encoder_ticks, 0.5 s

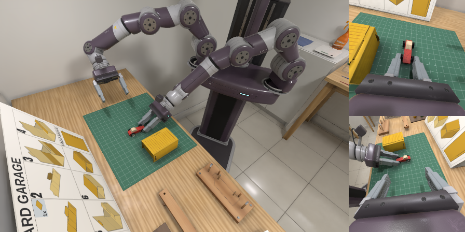R joints 55 38 51 35 -132 -89 -131, 436 -445 111, 41 71 -57, 86 -50 -1, 94. L joints -58 39 63 38 -120 27 -41, 460 -288 18, 73 -43 -54, -51 -86 0, 34. Torso joints 646. Base. Camera 902 4 621, -66 -24 -71, -41 91 8
2679,2477,2625,2451,546,1039,558,94,1388,2488,2767,2481,680,2352,1579,34,646,0,0,2048

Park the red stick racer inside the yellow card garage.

2679,2472,2627,2453,546,1038,560,94,1388,2227,3022,2514,516,2329,1694,29,644,0,0,2048
